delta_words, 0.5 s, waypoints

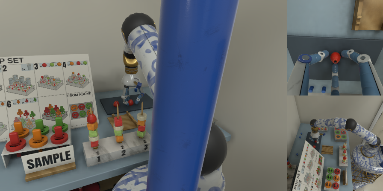R -43 408 869, 1 100 0, -100 1 7, 39, tips 0 -28 147, 24 13 147, -24 14 147. Base. Camera 438, 2 40 92, 100 -5 0

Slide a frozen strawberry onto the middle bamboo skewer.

R down 2 tipaway 1 close 10t500506500i495497500m504498500
